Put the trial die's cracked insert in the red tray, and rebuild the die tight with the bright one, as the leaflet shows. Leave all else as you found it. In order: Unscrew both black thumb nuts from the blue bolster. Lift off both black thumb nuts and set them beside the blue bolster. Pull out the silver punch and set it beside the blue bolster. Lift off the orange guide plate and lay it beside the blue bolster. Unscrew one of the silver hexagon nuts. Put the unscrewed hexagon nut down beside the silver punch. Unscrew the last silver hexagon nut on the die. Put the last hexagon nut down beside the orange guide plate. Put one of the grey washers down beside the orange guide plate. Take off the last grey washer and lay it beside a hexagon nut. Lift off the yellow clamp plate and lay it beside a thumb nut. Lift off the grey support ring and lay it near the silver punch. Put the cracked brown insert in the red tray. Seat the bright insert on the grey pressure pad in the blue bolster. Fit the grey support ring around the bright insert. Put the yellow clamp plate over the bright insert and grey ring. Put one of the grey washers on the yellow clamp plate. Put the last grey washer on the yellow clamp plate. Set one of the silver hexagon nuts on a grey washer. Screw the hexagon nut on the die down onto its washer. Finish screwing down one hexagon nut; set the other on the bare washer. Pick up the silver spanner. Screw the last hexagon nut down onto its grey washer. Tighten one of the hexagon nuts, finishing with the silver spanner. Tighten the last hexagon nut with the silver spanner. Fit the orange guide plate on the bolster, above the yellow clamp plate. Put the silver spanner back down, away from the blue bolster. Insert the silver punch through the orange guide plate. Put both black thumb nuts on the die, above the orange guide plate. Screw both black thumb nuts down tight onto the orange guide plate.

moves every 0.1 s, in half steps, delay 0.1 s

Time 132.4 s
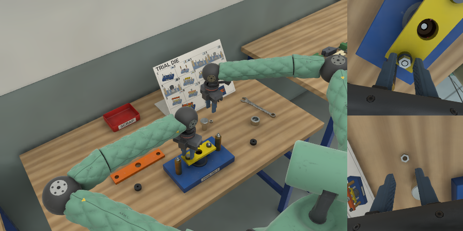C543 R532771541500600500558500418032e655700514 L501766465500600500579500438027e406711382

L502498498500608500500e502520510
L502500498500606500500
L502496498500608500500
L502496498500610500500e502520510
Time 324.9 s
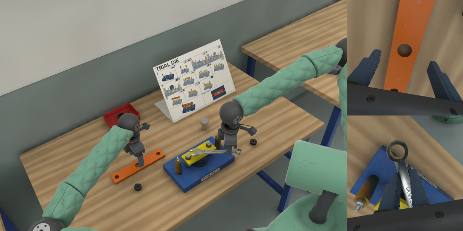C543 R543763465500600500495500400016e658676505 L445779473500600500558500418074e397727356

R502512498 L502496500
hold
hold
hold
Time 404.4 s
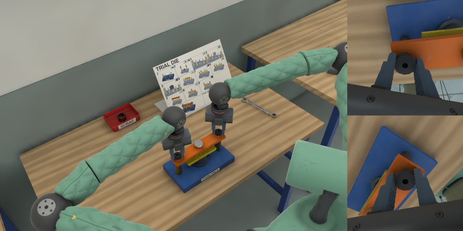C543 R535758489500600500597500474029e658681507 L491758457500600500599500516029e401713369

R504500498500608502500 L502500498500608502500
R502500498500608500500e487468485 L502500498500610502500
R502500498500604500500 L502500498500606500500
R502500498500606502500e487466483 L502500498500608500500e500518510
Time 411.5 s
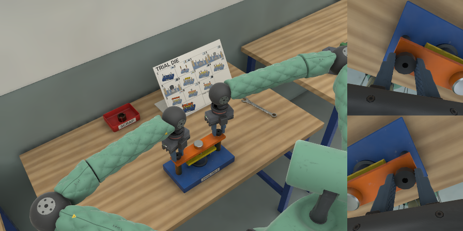C543 R535758488500600500596500528031e658686510 L491758457500600500576500565031e401711369

R502500498500610502500e493470488 L502496500500610500500
R502500498500610500500 L502496500502610500500
R502500498500608500500e490472490 L502496500502608500500e500518510
R502500498500610502500 L502496500500610500500
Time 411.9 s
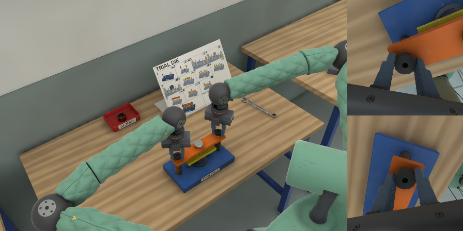C543 R535758488500600500586500449031e657679507 L491758457500600500599500489031e401715370

R504500498500610502500e489468485 L504496500500610500500
R504500498500608500500 L504496500500608500500
R504500498500608500500e485466483 L504496500500608500500e500516508
R504500498500610500500e483460479 L504496500500610500500
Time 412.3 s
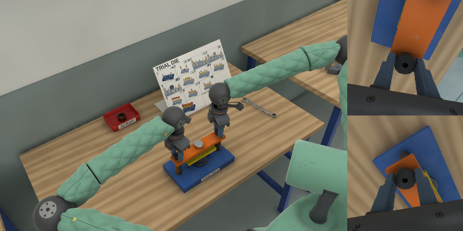C543 R535758488500600500520500402031e656671503 L491758457500600500559500419031e401718371

R504500498500608500500 L504496498500608500500
R504500498500608500500e481464479 L504496498500608500500e500520508
R504500498500610500500e475456475 L504496498500610500500
R504500498500610500500 L504496498500610500500
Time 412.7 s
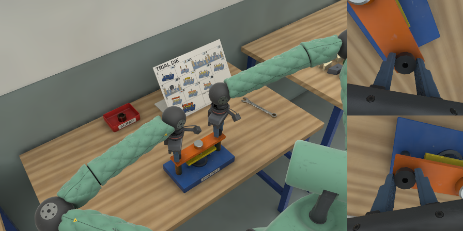C543 R535758488500600500441500419031e654661497 L491758457500600500480500402031e401721371

R504500498500610500500e473458471 L504496498500610500500
R504500498500608500500 L504496498500608500500e500518506
R504500498500606500500 L504496498500606500500
R504500498500608500500e464452462 L504496498500608500500e502516506
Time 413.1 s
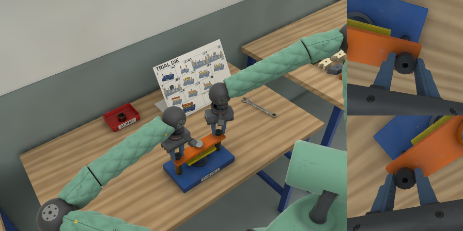C543 R535758488500600500401500490031e650649489 L491758457500600500414500449031e401724372

R504500500500608500500 L504496498500608500500
R504500500502608500500e454450454 L502496498500608500500e502516506
R504500500502590500500 L502496498500590500500
R504500500502550500500 L502496498500550500500
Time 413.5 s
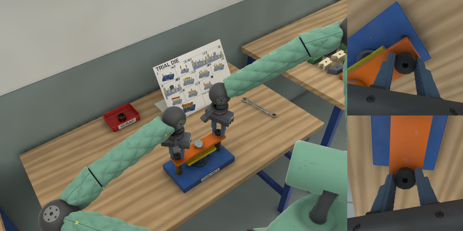C543 R535758488500600500425500566031e644637478 L491758457500600500404500529031e401727373

hold
hold
R504498500500500500500
hold
hold
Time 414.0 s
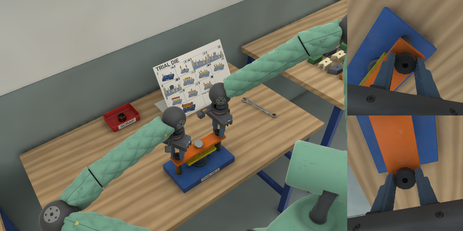C543 R535758488500600499442500582031e641634475 L491758457500600500413500550031e401728373

hold
R502498498500498500510 L502496498500500500510
R502498498500498500509 L502496498500500500509
hold
hold
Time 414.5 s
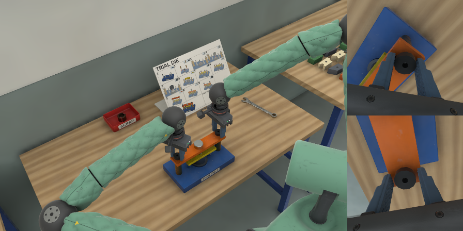C543 R535758488500600499442500581040e641634475 L491758457500600500413500550040e401728373

L502498498500498502500
R504498500502470500500 L502498498500470502500
R504498500502426500500e518548549 L504498498500426500500
R504498500500398500500e523562561 L504496500500400500500
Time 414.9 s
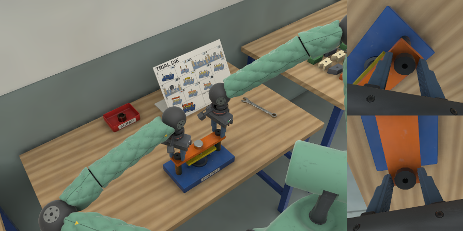C543 R535758488500600500429500571040e642635477 L491758457500600500406500535040e401727373

R502498500500390500500 L502496500500392500500
R502498498500392500500e520568557 L502498498500390500500e500490496
R502498498500394500500e514562549 L502498498500392500500
R500498498500394500500 L502496498502394500500
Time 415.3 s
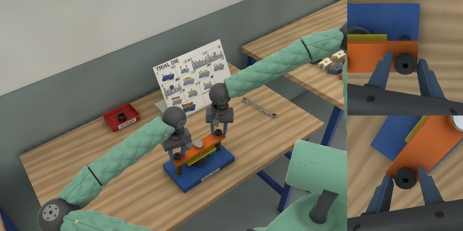C543 R535758488500600500400500496040e649648488 L491758457499600500411499454040e401725372

R502498498500390500500e510562544 L502496498502390500500
R502500498500390500500 L502498498500390498500
R502496498500392500500e504556536 L504496498500392498500e502490500
R504498500500392500500 L504498500500394500500
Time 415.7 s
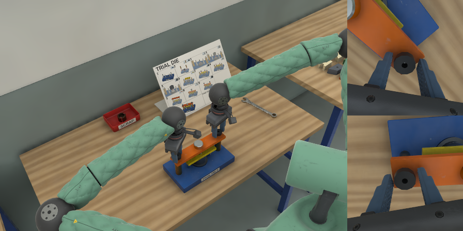C543 R535758488500600500435500424040e654660496 L491758457500600500473500404040e401722371

R502498498500390500500e501552530 L504496500500390500500
R502500498500394500500 L502498500500392500500e502486500
R502496498502390500500 L500496498500390500500
R502498498502390500500e499548526 L502496498500390500500
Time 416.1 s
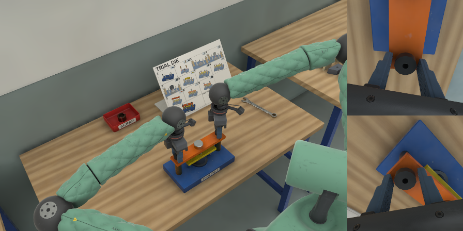C543 R535758488500600500514500401040e656669502 L490758457500600500554500416040e401718371

R502498498500394500500 L504496498500394500500
R502498498500394500500e497544522 L504496498500394500500
R504498500500392500500 L504498498500392500500
R502498498500390500500e495540518 L502498498500390502500e504486504
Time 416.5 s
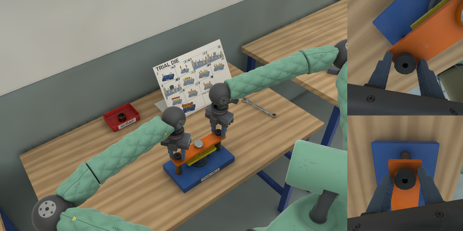C543 R535758488500600500582500442040e658678507 L491758457501600500598499482040e401716370

R502498498500390500500 L502496500500390502500
R502496498502390500500e495538516 L504496500500390500500
R502498500502392500500 L504498500500392500500
R502498498500392500500e495538514 L502496498500392500500e502486502
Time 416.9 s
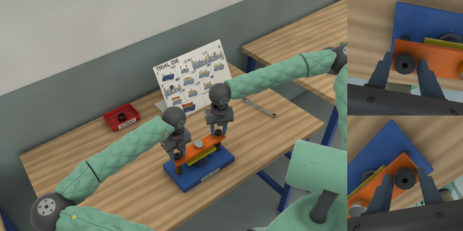C543 R535758488500600500598500522040e658686510 L491758457500600500580500561040e401712369

R504500498500390500500 L502496498500390500500
R502496498500392500500e495534512 L502496498500392500500
R502498500500414500461 L502498500500412500461
R502498498500454500500 L502498500500454500500
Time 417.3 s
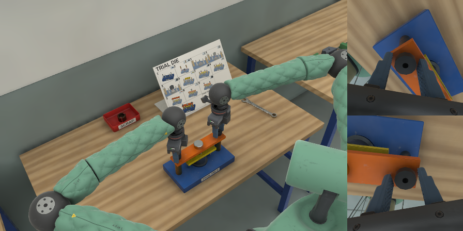C543 R535758488500600500551500586040e658693512 L491758457500600500511500599040e402709368

hold
hold
L502496498
hold
R502498498500522500500 L502496498500522502500e502500508
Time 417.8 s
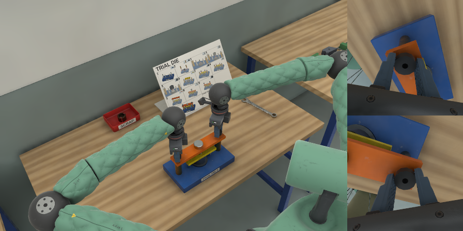C543 R535758488500600500541500591030e658695513 L491758457500600500499500600031e402708368

R502498498500566500500e494488498 L502496498500564502500
R502498498500596500500e494478494 L502496498500596500500
R502498498500608500500 L502496498500608500500
R502498498500608500500e494476492 L502496498500608500500e499520512
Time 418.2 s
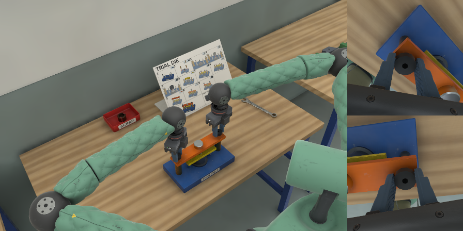C543 R535758488500600500581500559030e658691511 L491758457500600500549500587031e402710368

R502498498500610502500 L504496498500610500500
R502498498500610502500e492474492 L502496498500610500500
R502498498500610500500 L502496498500610500500
R502498498500608500500e490472490 L502496498500608500500e500518510
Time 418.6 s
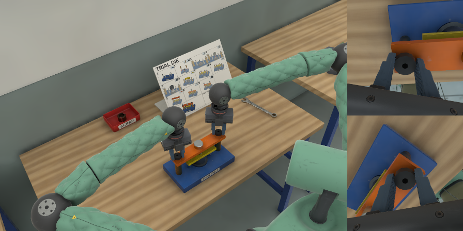C543 R535758488500600500598500479030e658684509 L491758457500600500598500522031e401713369

R502498498500610502500 L502496498500610500500
R502498498500610500500e489470487 L502496498500610500500e500518510
R502498498500608500500e487466485 L502496498500608500500
R502498498500608502500e487468485 L502496498500608500500
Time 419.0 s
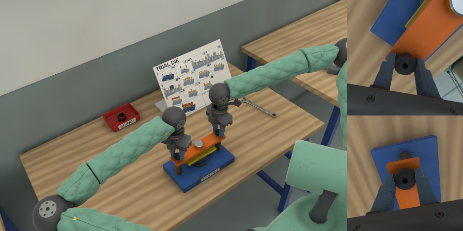C543 R535758488500600500551500414030e657676505 L491758457500600500582500443031e401716370

R502498498500610500500 L502496498500610502500
R502498498500608500500e485466483 L502496498500610500500
R502498498500606500500 L502496498500606500500e500514506
R502498498500610500500 L502496498500610500500
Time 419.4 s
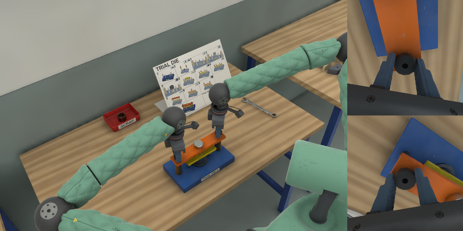C543 R535758488500600500470500405030e655667501 L491758457500600500512500401031e401720371

R502498498500608502500e481462479 L502496498500608500500
R502498500500608500500 L502496498500606500500
R502498500500610500500e473456473 L502496498500610500500
R502498500500610500500 L502496498500610500500e502514508
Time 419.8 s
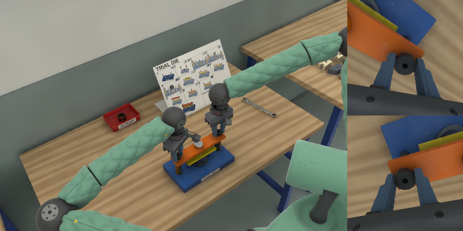C543 R535758488500600500409500458030e653657495 L491759457500600500435500424031e401723372

R504498500502608500500 L502496498500608500500
R504498500502608500500e468454465 L502496498500610500500
R504498500500606500500e462450458 L502496498500608500500
R504498500500608500500 L502496498500608500500
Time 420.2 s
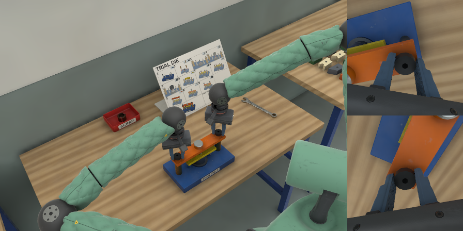C543 R535758488500600499408500538030e648645486 L491759457500600500400500497031e401726372

R504498500502596500500 L502496498500594500500e502512506
R504498500502554500500 L502496498500554500500
R504498500502516500500
hold
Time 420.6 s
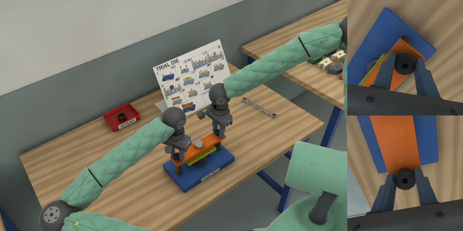C543 R535759488500600500441500581030e643636477 L491759457500600500413500549031e401728373

hold
R502498498500500500500
hold
hold
hold
R502498498500500500500
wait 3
R502498498500500500510 L502496498500500500510
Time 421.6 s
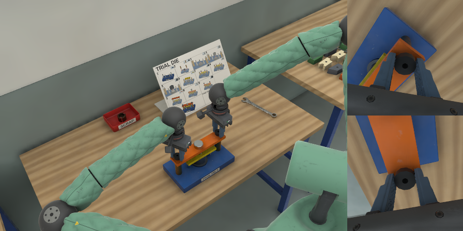C543 R535759488500600500443500582030e642636477 L491759457500600500413500549031e401728373

R502498498500500500509 L502496498500500500509
hold
hold
R504496500500496500500 L504498500500498500500
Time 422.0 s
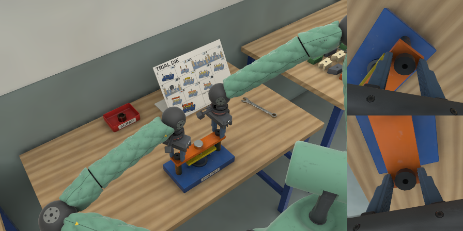C543 R535759488500600500443500582039e642636477 L490758457500600500413500549040e401728373

R504496500500460500500 L504498500500462500500
R504498500500416500500e520552553 L504496500500418500500
R504500502500398500500 L504496500500398500500
R504498500500392500500e522566557 L502498498500392500500e500488500
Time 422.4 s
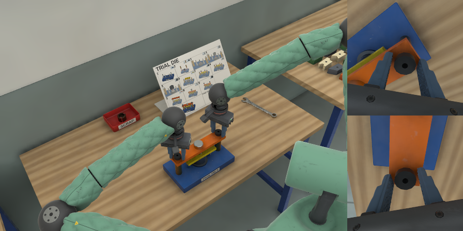C543 R535758488500600500414500551039e645641482 L491758457500600500401500511040e401727373

R502498498500392500500 L502498498500392500500
R500498496500392500500e514562549 L502496498500392500500
R502498498500394500500e510556542 L502498498500394500500
R502498498500390500500e510558540 L502496498500390500500
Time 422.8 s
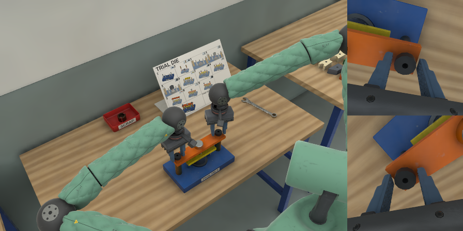C543 R535758488500600500404500471039e651653492 L491759457500600500425500434040e401724372

R502498498500390500500 L504496500500390500500
R502498498500390500500e506558536 L504496500500390500500e502488500
R502498500500390500500e503550530 L502496500500390500500
R502498498500392500500 L502496498502392500500
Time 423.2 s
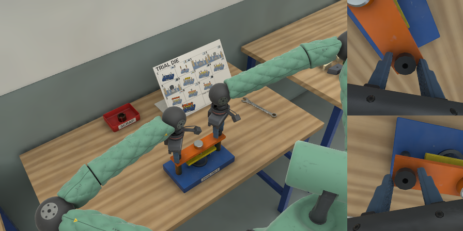C543 R535758488500600500457500410039e655664499 L491758457500600500498500400040e401721371

R502498498500392500500e501550528 L502498498502392500500
R502498498500392500500 L502498498500392500500
R502498498500392500500e499546524 L502496498500392500500e502488504
R504500500500394500500 L504496500500392500500
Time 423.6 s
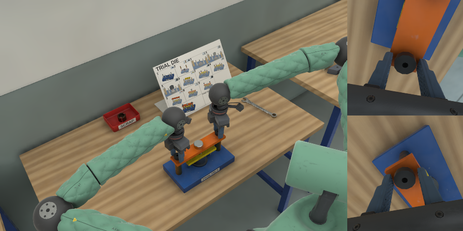C543 R535758488500600500537500407039e657674504 L490759457500600500572500431040e401718370

R504498498502390500500e497542520 L504496500500390500500e504486502
R502498498502392500500 L504498498500392500500
R502496498500392500500e497542518 L502496498500394500500
R502498498500392500500e495538516 L502498498500392500500
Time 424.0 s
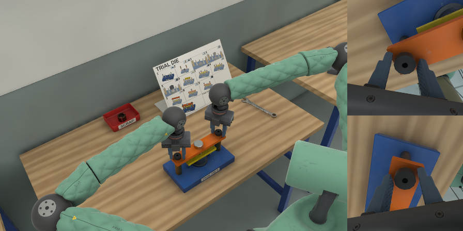C543 R535759488500600500594500466039e658682508 L491758457500600500600500508040e401714369

R502498498500394500500 L502496500500392500500
R502498498500394500500e495538514 L502496500500394500500e504486504
R502498500500390500500 L504498498500392500500
R502496500500390500500e495536514 L504496498500390500500
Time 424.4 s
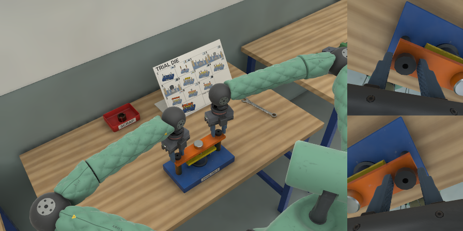C543 R535759488500600500589500546039e658689511 L491759457500600500562500579040e401711368

R504498498500394500461 L502496498500392500460
R502498498502420500500e498526510 L502496500500420502500
R502500498500466500500 L502498500500466500500
R502498498500492500500 L502498498500492500500
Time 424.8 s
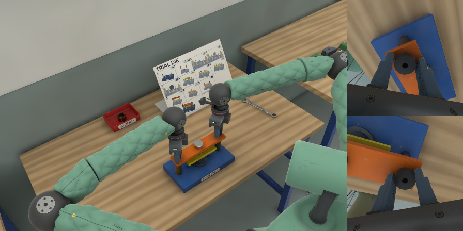C543 R535759488500600500542500591030e658695513 L491758457500600500500500600029e402708368

hold
R502498498500530500500 L502498498500530500500e502506508
R502498498500574500500e494486496 L502498498500574500500
R502498498500602500500 L502498498500602500500
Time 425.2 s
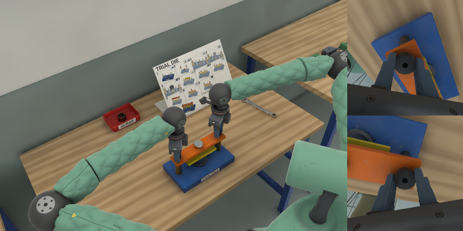C543 R535759488500600500556500583030e658695513 L491758457500600500516500599029e402708368

R502498498500606500500e494478494 L502498498500608500500e499518512
R502498498500608502500 L502498498500610500500
R502498498500608502500e494474492 L502498498500608500500
R502498498500610500500 L502498498500608502500
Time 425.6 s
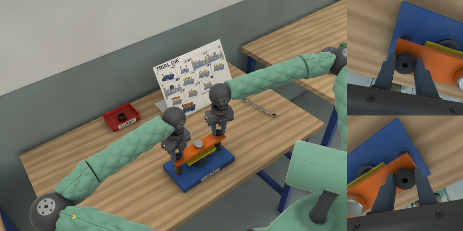C543 R535759488500600500599500516030e658689511 L491758457500600500583500556029e401711368

R502498498500610500500e490472490 L502498498500610500500e500518510
R502498498500608500500 L502498498500608500500
R502498498500608500500e490472490 L502498498500608500500
R502498500500610500500e489464485 L502498498500610500500
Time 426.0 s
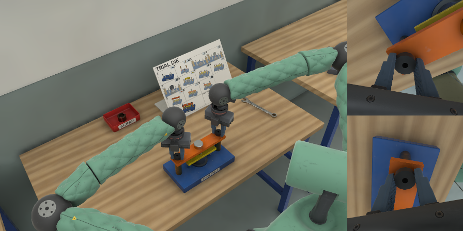C543 R535759488500600500579500438029e658681508 L491759457500600500597500477029e401715369

R504498500500610500500 L502498498500610500500
R504498498500608500500e489472487 L502498498500608502500e502518510
R504498498500606500500 L502498498500608500500
R504498498500608500500e487466483 L502498498500608500500
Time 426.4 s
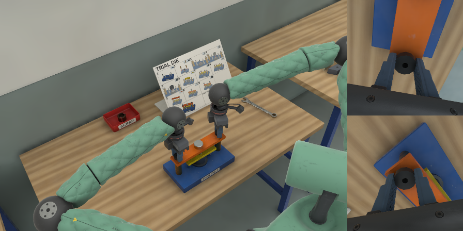C543 R535759488500600500507500400029e656673504 L491759457500600500548500412029e401718370

R504498498500610500500 L502498498500610502500e502514510
R504498498500608500500e483462479 L502498498500608500500
R504498498500608500500 L504498498500606500500
R504498498500610500500e479460477 L502498498500610500500
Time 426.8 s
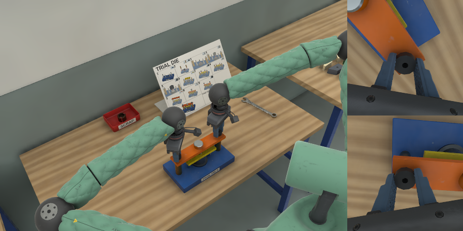C543 R535759488500600500431500428029e654663498 L491759457500600500468500405029e401721371

R504498498500608500500 L502498498500608500500
R504498498500610500500e473456471 L502498498500610500500e502518508
R504498498500608500500 L502498498500608500500
R504498498500610500500e466452464 L502498498500610500500
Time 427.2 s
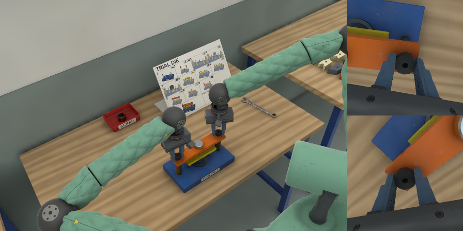C543 R535759488500600500400500502029e651653491 L491759457500600500408500460029e401724372

R504498498500608500500 L502498498500608500500
R504498498502610500500e458448456 L502498498500610500500e502516508
R504498498502588500500 L502498498500590500500
R504498500500542500500 L502498498500544500500
